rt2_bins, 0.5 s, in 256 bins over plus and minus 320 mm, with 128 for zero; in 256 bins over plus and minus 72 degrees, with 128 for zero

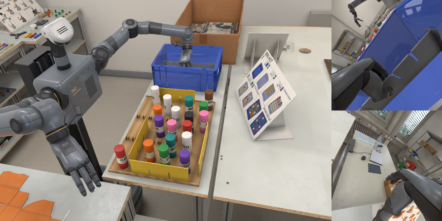R 482 -479 1228, -1 1 -100, 87 -49 -1, 96, tips 17 -13 122, 29 106 123, 6 107 125, -18 107 121. L 471 543 979, 21 -6 -98, -2 100 -7, 17, tips 17 -30 123, 25 -64 125, 6 -63 124, -13 -40 63. Camera 957 -864 1895, -33 70 -63, 93 36 -8

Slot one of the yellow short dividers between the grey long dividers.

0 128 128 128 128 128 128 0 128 128 128 128 128 128 128 128 128 128 128 128 129 124 157 127 127 130 209 128 128 128 128 128 128 128 128 128 128 128 129
